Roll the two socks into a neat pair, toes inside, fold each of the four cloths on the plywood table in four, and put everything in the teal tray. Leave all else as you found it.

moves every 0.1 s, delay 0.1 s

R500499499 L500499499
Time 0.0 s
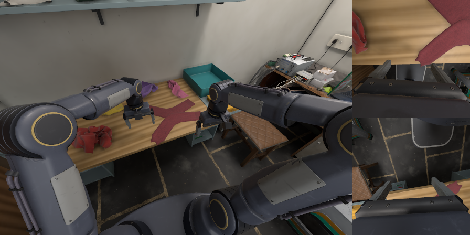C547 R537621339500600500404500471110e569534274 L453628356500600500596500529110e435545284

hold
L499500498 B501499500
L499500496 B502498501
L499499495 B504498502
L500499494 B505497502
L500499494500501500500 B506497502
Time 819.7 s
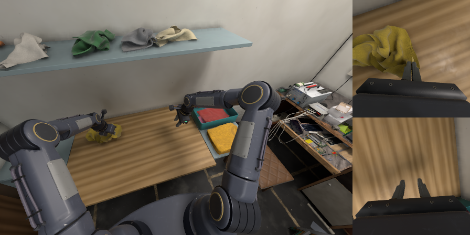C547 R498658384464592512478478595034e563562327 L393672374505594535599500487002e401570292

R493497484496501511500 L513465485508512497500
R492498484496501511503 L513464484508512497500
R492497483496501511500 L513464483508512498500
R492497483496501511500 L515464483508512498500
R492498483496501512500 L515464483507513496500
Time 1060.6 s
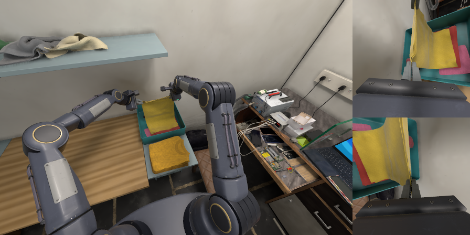C547 R487640428469581549475443578004e530561330 L440639412536570562525557422002e402580299

R497522508 L498521506500499501500
R498521507 L498521505
R498521505 L498521503499499501500
R498520504499500499500 L499520502498499501500
R500520502498500499500 L500519501498499501500
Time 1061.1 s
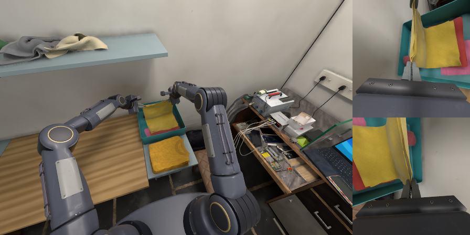C547 R485653432469582549475444579004e527572336 L439651415534571562525556421002e404589304

R500519501498500499500 L500520499498499500500
R501519498497500499500 L500520496496499500500
R501520494495500498500 L501520493495500499500
R503520491494501498500 L503519490494500499500
R504519488494500498500 L503519486494499499500
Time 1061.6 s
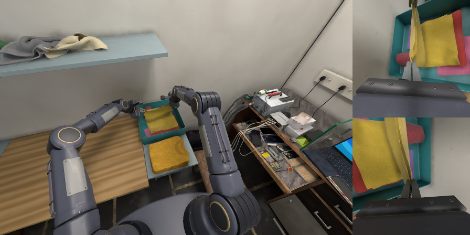C547 R485663432471585543473449582004e526577339 L439661414534575557526551418002e405593306

R505518486494500498500 L505518483493499499500
R505518483493500498500 L505518482492500499500
R506517481492500498500 L506517480492500499500
R507516480493500498500 L506516479492500499500
R505510486495500498500 L504509485
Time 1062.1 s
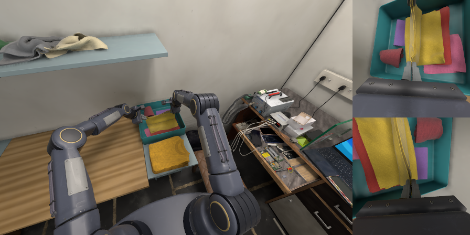C547 R488673424475591532472461588004e525580340 L442671405535581547528539412002e405594306

L501502494498500500500
hold
L500499499
hold
hold
hold
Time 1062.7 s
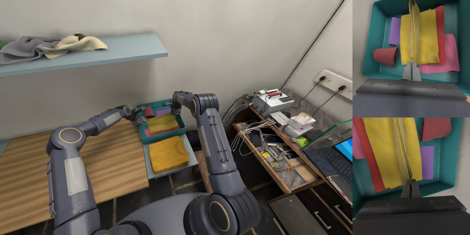C547 R489674422476593529471464589004e525580340 L443673403535583544528536411002e405594306

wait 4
R499489503503500501500 L499489503503500500500
R497479508506500502500 L498479507506500501500
R496474510507500502500 L497475509507501501500
R497477510507500502500 L498476509507501501500
R496478511507500502500 L497479510508500501500
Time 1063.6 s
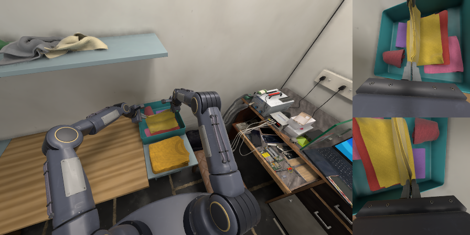C547 R488667425474589536472457586004e526577338 L442666406535579550527543414002e404591305

R496480511507500502500 L497479509508500501500
R496480511506500502500 L497480509506501500500
R496480511505500502500 L497481509504501500500
R496481512504500501500 L497482510504500501500
R496483511504500501500 L497483510504500501500
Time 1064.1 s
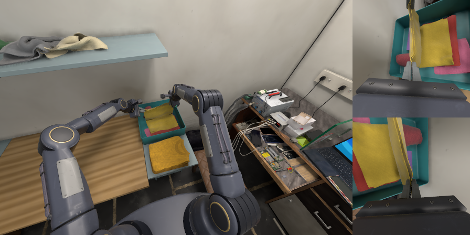C547 R485656432470584546474447581004e526574337 L440655411534574558526552419002e403588304

R497487509504500501500 L497486509505500500500
R497491508504501501500 L497491507504501500500
R497500507 L498500504503500501500
R498508506 L499508503
R500515505 L500515502500499501500
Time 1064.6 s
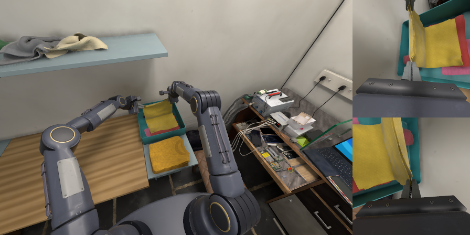C547 R483654437470581550475443578004e525577338 L439653416533570563525558422002e404590305

R500518503 L499518500499499501500
R500519498498500500500 L501518497497499500500
R502518494495500499500 L502519493495499499500
R504518490493500498500 L503518490493499499500
R505517488493500498500 L504518487493500499500
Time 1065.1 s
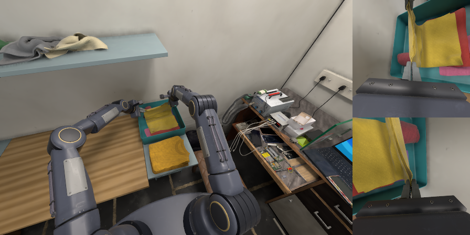C547 R484663437471584546474447581004e524582340 L439662415533574559526553419002e405593306

R505516487494500498500 L505515486493500499500e500508502
R505515487494500498500 L504514486493500499500
R505513486494500498500 L504512486494500499500
R506511485494500498500 L505511485494500499500
R507509484494500498500 L506510484494499500500
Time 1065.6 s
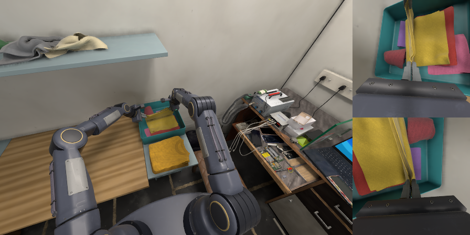C547 R486671430474590536473458586004e524585341 L442670408535579550527542414002e405595307

R507508485495500498500 L506508485494499500500
R505505490497500499500 L503504490496500500500
hold
R500499498
L500500499
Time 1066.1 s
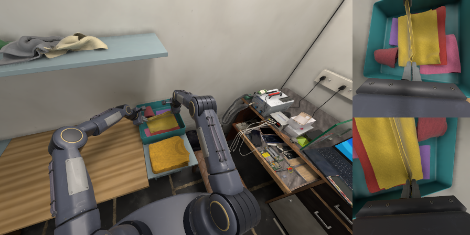C547 R488674426475592530472464589004e524584341 L443673404535583544528536411002e405594307

hold
hold
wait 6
R502501495498500499500 L501501495499500500500
R504504492497500499500 L503504492497500499500
R504505490497500499500 L503505490497499499500
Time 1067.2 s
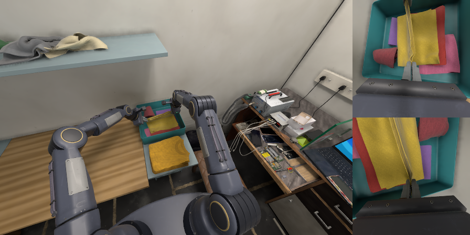C547 R489675424476593528472465589004e524584341 L444674403535583543528535411002e405594307

R504505490497500499500 L503505490497499500500
R504504490497500499500 L503504491497500500500
R504504490497500499500 L503504491496500500500
R504504490498500499500 L503504491497500500500
R504505490498500499500 L503502491497500500500
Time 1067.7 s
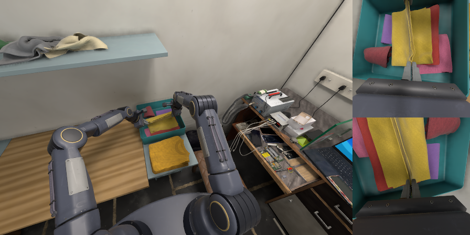C547 R490678420478595523471471591004e524583341 L445677398535585539529529409002e405594307

R504504491498500499500 L503502491
R504504491498500499500 L503502492498500499500
R503504491498500499500 L502501492498500499500
R503504491498500499500 L502501492497500499500
hold
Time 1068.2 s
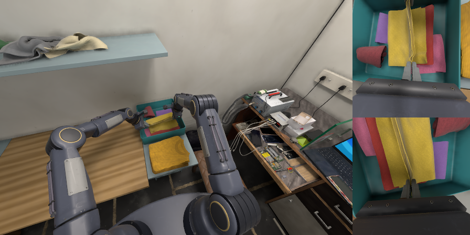C547 R492681415479596520470475592004e525582340 L447678395536586535529525408002e405593306

hold
R500499499
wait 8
R501499499500500500508 L500499498500500500510
R501500497 L501499497500500500509
R501500496500500500519 L501500495500500500520
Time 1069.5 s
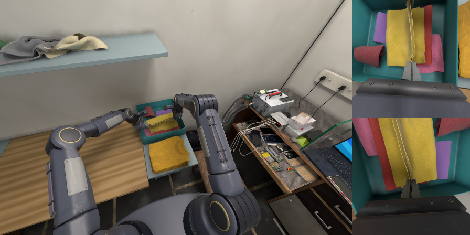C547 R493681414480596519470476592004e525582340 L447678394537587534529524407002e405593306

R502500494 L501500493
R502500492 L502500493
R502498493 L501498493
R503494494e506496500 L498495493
R504489495 L495490493
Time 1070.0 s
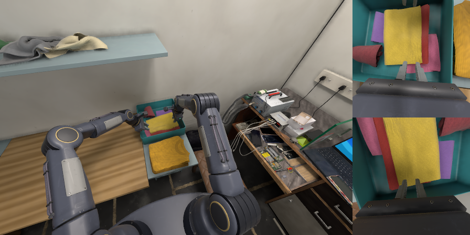C547 R493681412480596519470476592023e525579340 L448678391537587534529524407022e404591305

R504486494 L495487494
R503483494 L495485493
R504482493 L496484492
R505480492 L499481490
R504479489500500500504 L502479489500500500504
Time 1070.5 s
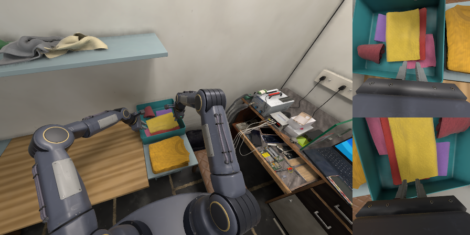C547 R496673409480596519470475592023e529573337 L445671388537587534530524408022e401586301

R504475486 L504476487
R505472484500500500506 L505473484500500500506
R505469482 L506468482
R504470482 L506469482
R503480488 L504480488
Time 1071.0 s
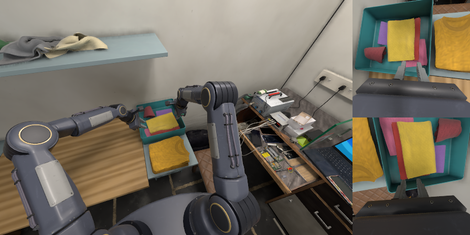C547 R498658401479596519470475592029e533558327 L448656379536587534530524408028e400571293

L502493496
R501500500499500500500 L501499500
hold
hold
hold
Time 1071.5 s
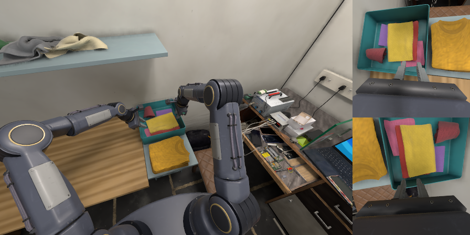C547 R499656400479596518470476592029e533557326 L448654378537587534530524408028e400570292

hold
hold
R500499499
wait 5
R507492485500500500505 L495493484500500502505
R514484472500500500510 L491486468500499503510
R517479465501500499500 L489481460500499503500
